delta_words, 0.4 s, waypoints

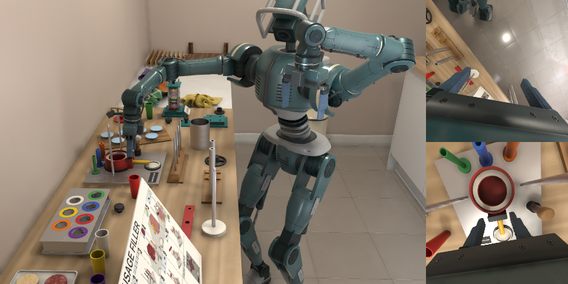R -306 741 1465, -9 100 0, 2 1 100, 54. L 253 437 1125, 0 100 0, 68 0 -73, 110. Base. Camera 826, 0 43 90, 100 -1 0

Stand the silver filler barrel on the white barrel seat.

R right 22 up 56 away 16 tipaway 1 ccw 5 tipright 1 open 16 L right 0
